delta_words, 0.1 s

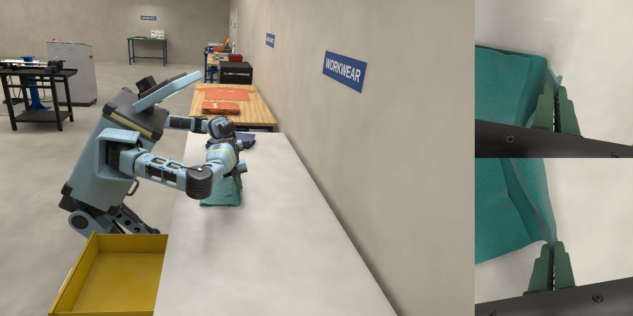R 47 715 1347, 30 95 2, 95 -30 6, 4. L 33 715 1600, 29 96 3, 95 -29 8, 4. Base. Camera 1614, 2 39 92, 100 -5 0

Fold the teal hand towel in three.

R left 24 up 5 near 2 tipright 4 close 4 L left 23 up 6 near 2 tipright 4 close 4 B500500500
